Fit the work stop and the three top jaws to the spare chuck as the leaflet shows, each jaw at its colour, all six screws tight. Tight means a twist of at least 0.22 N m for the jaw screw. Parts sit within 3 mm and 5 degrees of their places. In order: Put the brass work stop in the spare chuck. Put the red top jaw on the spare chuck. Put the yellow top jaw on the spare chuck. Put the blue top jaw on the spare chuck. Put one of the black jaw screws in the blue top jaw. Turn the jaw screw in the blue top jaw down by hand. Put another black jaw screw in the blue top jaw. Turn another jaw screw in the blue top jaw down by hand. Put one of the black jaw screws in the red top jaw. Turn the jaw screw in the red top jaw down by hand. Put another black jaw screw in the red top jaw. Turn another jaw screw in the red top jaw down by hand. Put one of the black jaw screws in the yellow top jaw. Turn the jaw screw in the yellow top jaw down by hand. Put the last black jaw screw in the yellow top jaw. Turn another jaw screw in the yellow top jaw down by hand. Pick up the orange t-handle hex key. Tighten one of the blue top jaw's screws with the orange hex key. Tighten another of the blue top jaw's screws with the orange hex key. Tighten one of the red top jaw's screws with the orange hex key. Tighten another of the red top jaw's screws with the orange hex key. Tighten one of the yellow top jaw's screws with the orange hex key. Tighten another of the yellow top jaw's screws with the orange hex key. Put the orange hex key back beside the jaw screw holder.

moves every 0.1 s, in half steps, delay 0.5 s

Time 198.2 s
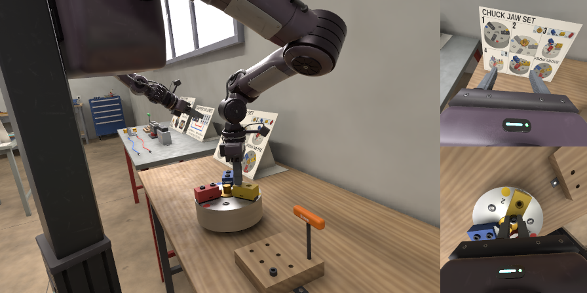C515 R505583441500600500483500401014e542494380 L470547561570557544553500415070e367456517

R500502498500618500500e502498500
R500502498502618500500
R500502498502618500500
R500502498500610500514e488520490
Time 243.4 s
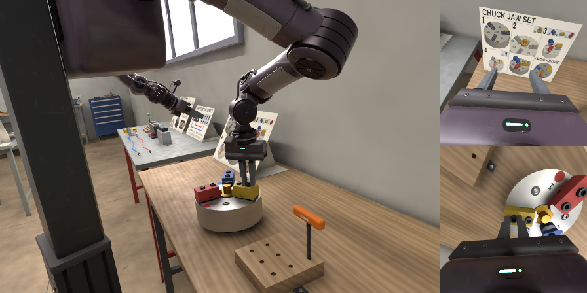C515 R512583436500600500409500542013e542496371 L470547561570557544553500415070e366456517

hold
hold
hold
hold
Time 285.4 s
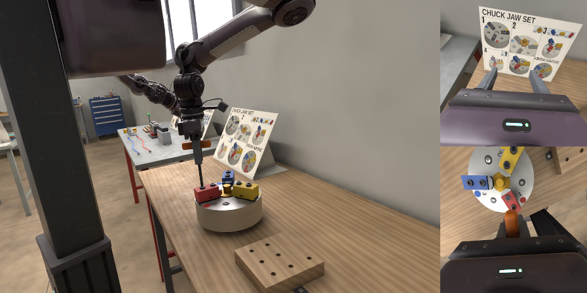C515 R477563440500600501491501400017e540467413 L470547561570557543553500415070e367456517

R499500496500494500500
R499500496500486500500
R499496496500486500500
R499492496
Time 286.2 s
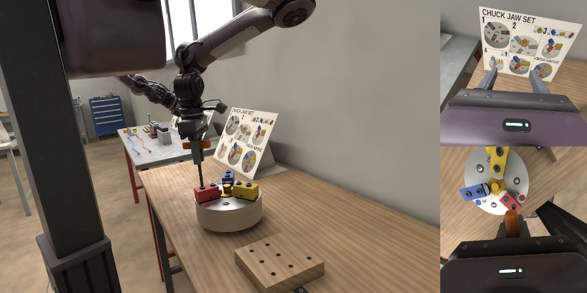C515 R477563440500600501477501403017e540467413 L470547561570557544553500415070e366456517

hold
hold
hold
R502496498500488500500
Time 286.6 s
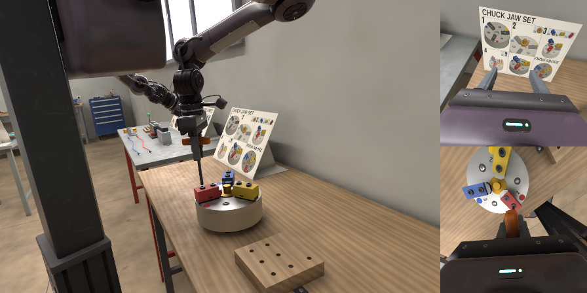C515 R477560440500600500478500402017e540464414 L470547561570557543553500415070e366456517

R504492497500472500500
R508490497500454500500
R512488498500438500500
R518484499500420500500
R522484498500408500500e509458494
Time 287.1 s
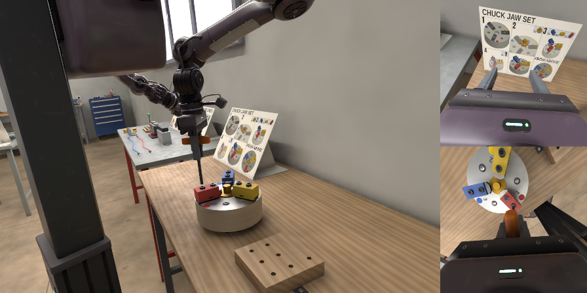C515 R477560440500600500478500402017e540463414 L470547561570557543553500415070e367456517

R524488498500402500500e507456495
R528494499500400500500e505460495
R530496499500398500500
R530498499502398500500
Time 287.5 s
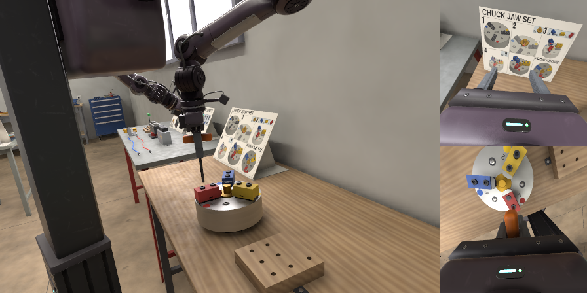C515 R479558440500600500511500401017e541460414 L470547561570557543553500415070e367456517

R530498499502398500500
R530498499500398500500
R530498499500398500500e495462497
R530498499500398500500
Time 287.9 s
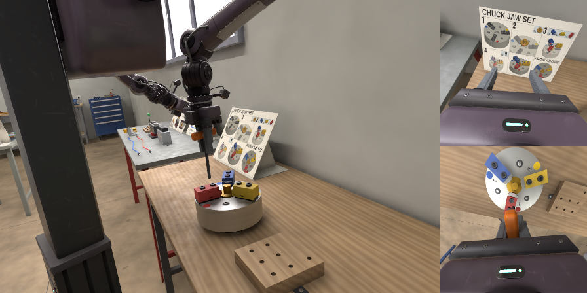C515 R484556440500600500575500433017e542451413 L470547561570557544553500415070e366456517

R528498499500398500500
R531498501500398500500e508490485
R531498501500400500500e520512472
R530498499500402500500e521518470
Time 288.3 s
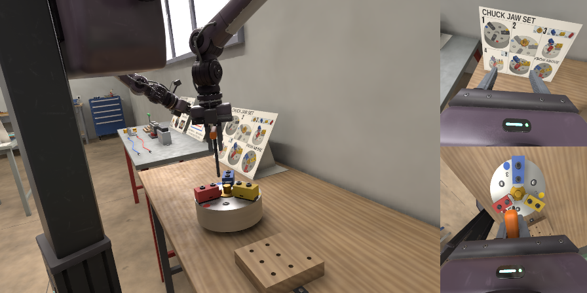C515 R490556440500600501600500495017e544444410 L470547561570557544553500415070e366456517

R526500498500412500500e513512480
R520500499502428498500e508510487
R514506498502452498500e508520489
R508512497500472500500e507520493
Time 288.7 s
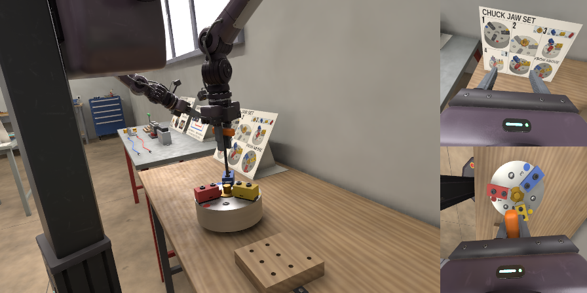C515 R498556441500600500568500573017e544438408 L470547561570557543553500415070e366456517

R504510497
R502502498500496500500
hold
hold
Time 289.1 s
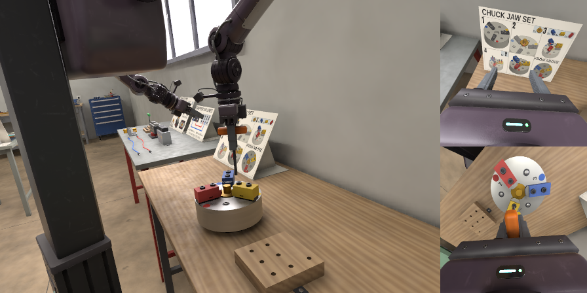C515 R503556441500600500510500600017e547440403 L470547561570557544553500415070e366456517

R497508496
R499518496
R499520496500502500500
R500514498
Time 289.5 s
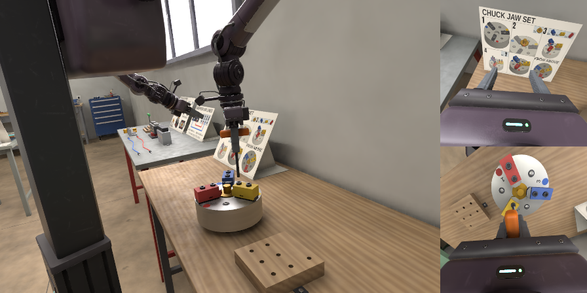C515 R505558442500600500497500600017e548443402 L470547561570557543553500415070e366456517

R500512498
R499510496
hold
hold
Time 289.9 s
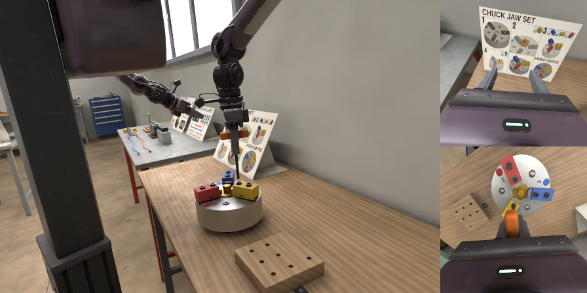C515 R504559441500600500496500600017e548444402 L470547561570557544553500415070e366456517

hold
R500500498500546500500
R499500496500592500500
R499500496500610502500
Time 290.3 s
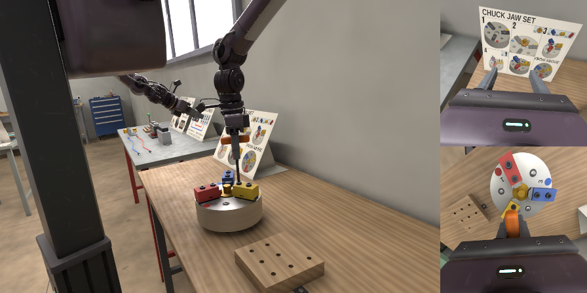C515 R504563441500600500497500600017e548447403 L470547561570557544553500415070e366456517

R501500496500612502500
R499500496500612502500
R499500496500610500500e506528485
R499500496500610500500
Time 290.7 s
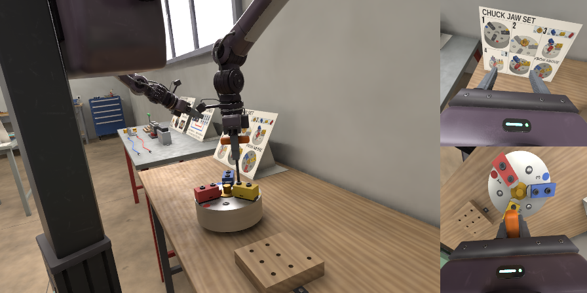C515 R504563441500600500511500599017e548448403 L470547561570557543553500415070e366456517

R499500496500610500500
R499500496500610500500e502522489
R499500496500610502500
R499500496500612502500
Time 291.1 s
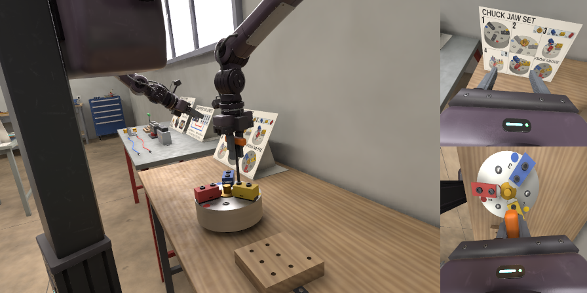C515 R505563441500600500587500549017e551455398 L470547561570557543553500415070e366456517

R499500496500612502500
R499500496500610500500
R497500496500610500500e499522492
R499500496500610502500e499514492
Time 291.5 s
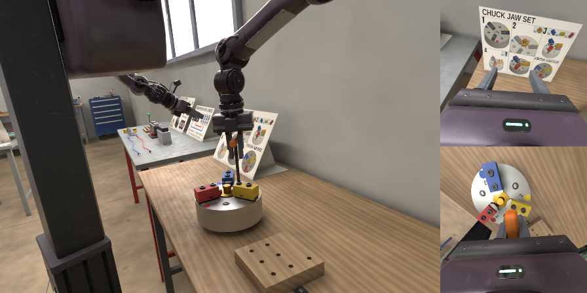C515 R505563441500600500595500469017e551461395 L470547561570557543553500415070e366456517

R499500496500612502500e500496502
R497500496500612502500
R497500496498606500500e499504504
R497500496498586502500e497494509
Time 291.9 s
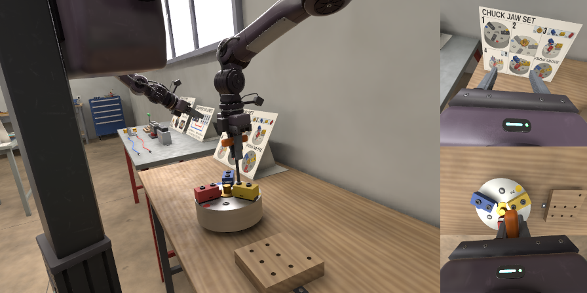C515 R505563441500600501540500408017e551467391 L470547561570557543553500415070e366456517

R499500496500564502500
R497500496500536500500
R499500496500514500500
hold
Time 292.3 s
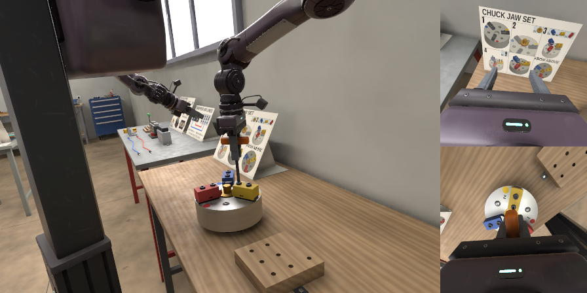C515 R505563441500600501458501409017e551468390 L470547561570557543553500415070e366456517

hold
R497500496500494500500
R497500496500484500500
R499496496500486500500
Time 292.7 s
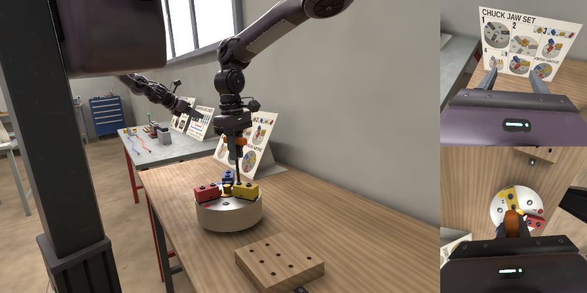C515 R505563441500600500428500431017e551468391 L470547561570557544553500415070e367456517

R499492496
R499484496e503480506
R499478496e503474508
R500484498e501480508
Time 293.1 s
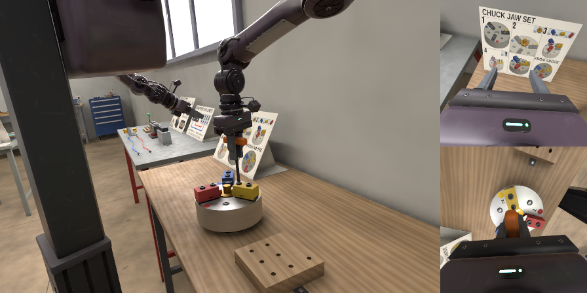C515 R505563441500600500430500429017e551468390 L470547561570557544553500415070e366456517

Re501492504
hold
hold
R501498496
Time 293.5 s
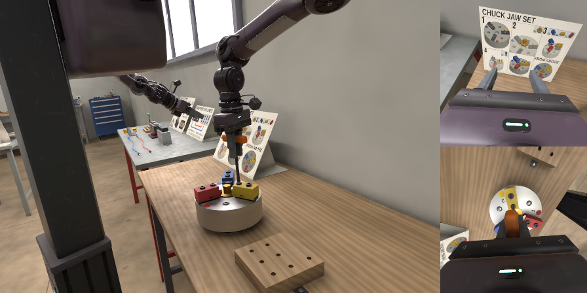C515 R504562441500600500433500426017e552466391 L470547561570557543553500415070e366456517

hold
R499498496500492500500
R500496498500480500500
R500494498500464500500
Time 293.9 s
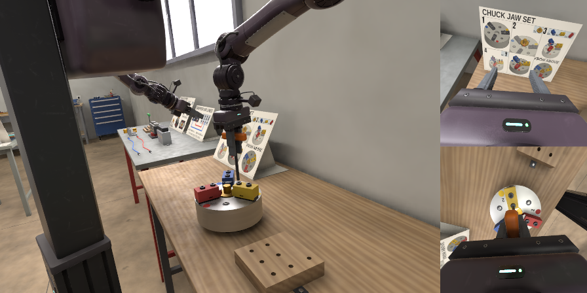C515 R504560441500600500433500426017e552463392 L470547561570557543553500415070e366456517

R502494498500448500500
R501492496502430500500
R501490496502414500500
R503490495500404500500e501470508
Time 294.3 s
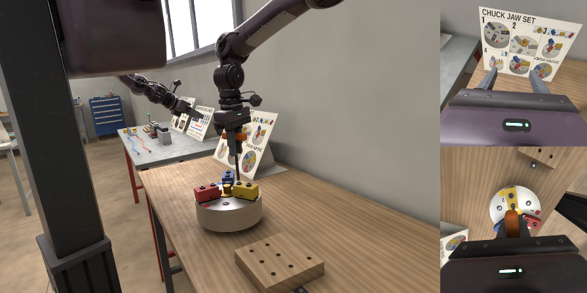C515 R504560441500600500437500423017e552463392 L470547561570557544553500415070e366456517

R503490493500400500500
R503490493500400500500
R505492493500400500500
R507494493500398500500e501472506
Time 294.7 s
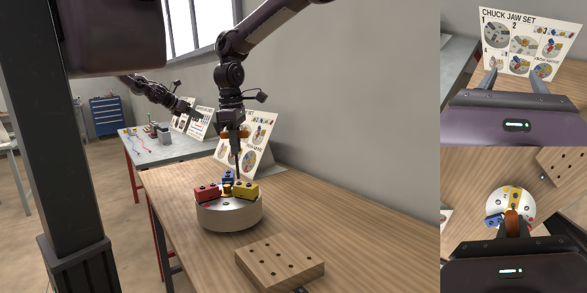C515 R505559441500600501476501403017e552461392 L470547561570557544553500415070e366456517

R507494493500398500500e497470509
R507496493502400500500e497474507
R507496493502400500500e497474505
R509496490500398500500
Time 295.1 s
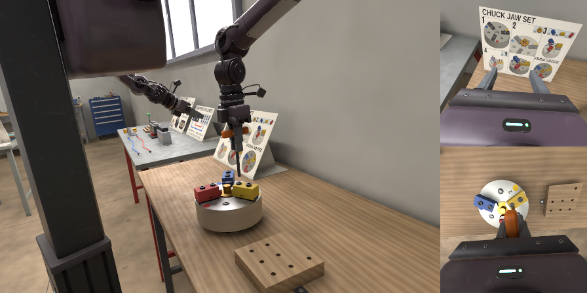C515 R506557440500600500549500413017e552455393 L470547561570557543553500415070e366456517

R509498490500398500500
R509498492500400500500
R509498492500400500500e500490498
R509498492500398500500e503496491
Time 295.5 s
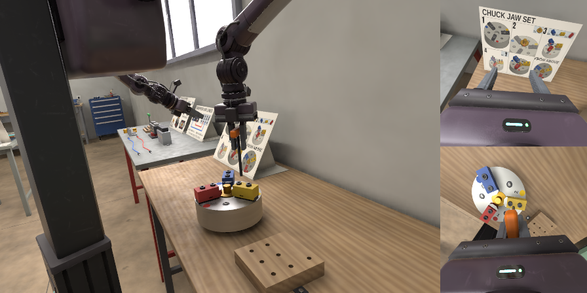C515 R507556439500600500596500472017e552449394 L470547561570557544553500415070e366456517

R509500490500400500500e504504489
R507498491500410500500e504508489
R505498493500422500500e501498496
R503504493500440500500
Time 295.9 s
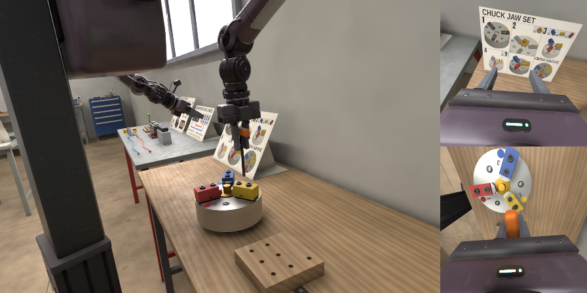C515 R509556438500600500589500546017e551444394 L470547561570557544553500415070e366456517

R501510496502462500500e503514495
R502510498502480500500e506524489
hold
R501500496
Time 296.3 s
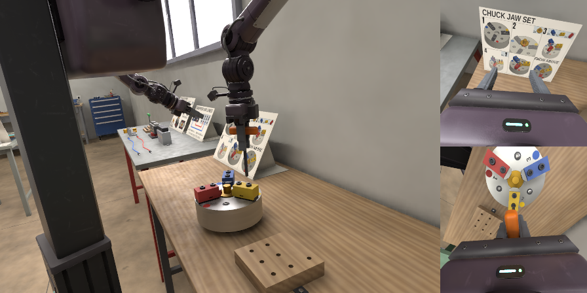C515 R511556437500600500537500593017e552444392 L470547561570557544553500415070e366456517

hold
hold
hold
hold
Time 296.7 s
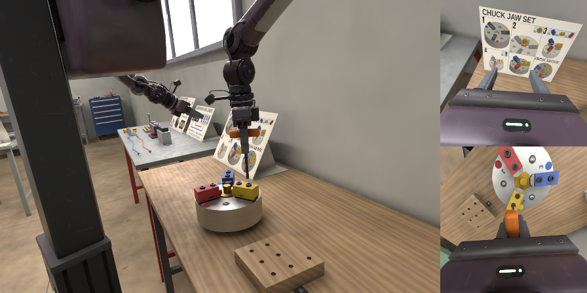C515 R511558436500600501512499599017e553446391 L470547561570557543553500415070e366456517

R500500498
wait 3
R499508496500498500500
R499518496498498498500
R502518498
R502514498500500500500
